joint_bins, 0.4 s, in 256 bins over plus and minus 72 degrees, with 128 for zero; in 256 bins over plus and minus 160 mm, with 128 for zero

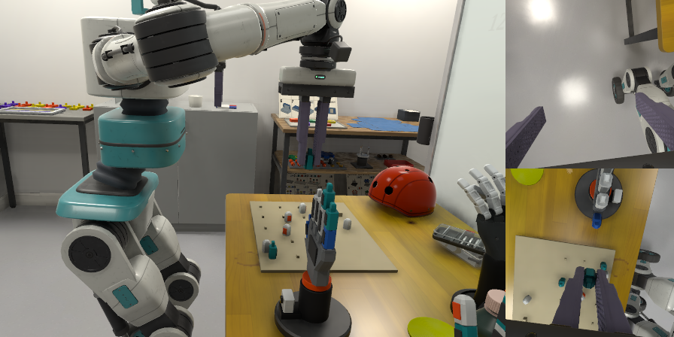R joints 100 64 -84 109 -80 103 -45, 417 -315 255, 0 1 -100, -100 -2 0, 17. L joints 107 102 -74 139 -66 114 -138, 220 381 274, 0 0 -100, 0 -100 0, 128. Torso joints 329. Base. Camera 265 -973 432, 7 95 -29, 100 -5 5

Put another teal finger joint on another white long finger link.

130 143 133 112 123 138 98 0 128 128 128 128 128 128 128 255 128 128 128 128
